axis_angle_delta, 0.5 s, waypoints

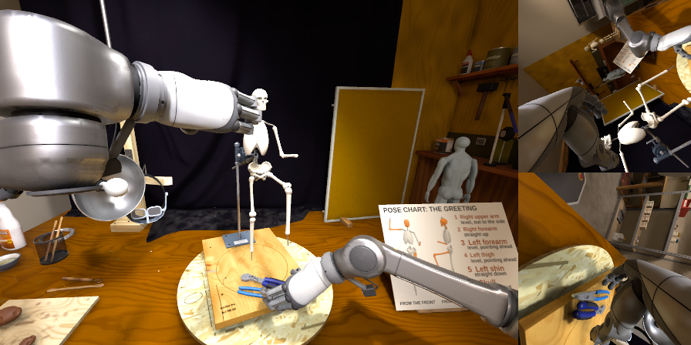R 601 -65 108, 73 40 -55, -61 75 -26, 79, tips 11 4 133, 26 99 135, 8 99 135, -12 100 131. L 545 65 524, 98 -3 -18, 3 100 -1, 74, tips 11 -6 134, 25 -95 136, 7 -97 136, -12 -96 132. Base. Head 0 15. Camera 148 0 542, 96 0 -26, 0 -100 0

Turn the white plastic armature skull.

right position: 0.0 0.0 -0.1; rotation: 0.55 -0.84 -0.04 0.3; gripper: 7.8; thumb: 0.0 0.3 0.0; index: -0.1 -0.2 0.0; middle: -0.1 -0.2 0.0; ring: 0.1 -0.2 0.0
left position: -0.2 0.0 -0.1; rotation: 0.21 -0.69 0.69 0.2; gripper: 7.5; thumb: 0.0 0.0 0.0; index: 0.0 0.0 0.0; middle: 0.0 0.0 0.0; ring: 0.0 0.0 0.0
base: 0.0 0.0 0.0
